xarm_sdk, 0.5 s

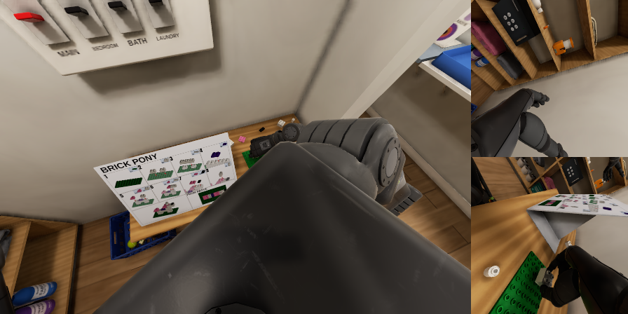R 231 -365 790, 35 -14 -93, 38 92 0, 15, tips 15 26 124, 15 66 125, 7 45 63, -10 43 56, -22 42 51. L 533 356 1128, 97 -21 14, -25 -88 40, 96, tips 15 12 123, 21 -106 124, 4 -106 125, -13 -107 122, -28 -104 102. Base. Head -44 62. Camera 37 -45 1436, 34 -33 -88, -69 -72 0
right.set_servo_cartesian([230.5, -364.8, 789.6, 179.9, 21.9, 157.4])
right.set_gripper_position(131)
right.move_thumb(14.9, 25.9, 123.8)
right.move_index(15.4, 66.3, 125.3)
right.move_middle(6.8, 44.9, 62.5)
right.move_ring(-10.1, 42.6, 55.9)
right.move_little(-21.9, 41.9, 50.6)
left.set_servo_cartesian([533.3, 356.0, 1128.4, 71.2, -65.2, 94.9])
left.set_gripper_position(850)
left.move_thumb(15.1, 12.0, 123.1)
left.move_index(21.1, -105.7, 124.2)
left.move_middle(4.0, -106.2, 125.3)
left.move_ring(-12.5, -106.9, 121.5)
left.move_little(-28.1, -104.4, 102.2)
base.move(0.0, 0.0, 0.0)
head.move(-44.0, 61.9)

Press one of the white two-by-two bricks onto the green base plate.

right.set_servo_cartesian([228.2, -364.3, 771.3, 179.8, 22.0, 157.0])
right.set_gripper_position(1)
right.move_thumb(17.7, 48.8, 116.6)
right.move_index(18.7, 43.5, 117.0)
right.move_middle(6.8, 45.0, 62.5)
right.move_ring(-10.2, 42.8, 55.8)
right.move_little(-21.5, 41.9, 50.4)
left.set_servo_cartesian([533.3, 355.9, 1128.4, 71.4, -65.2, 94.8])
base.move(-0.1, -0.2, 0.0)
head.move(-43.9, 61.9)
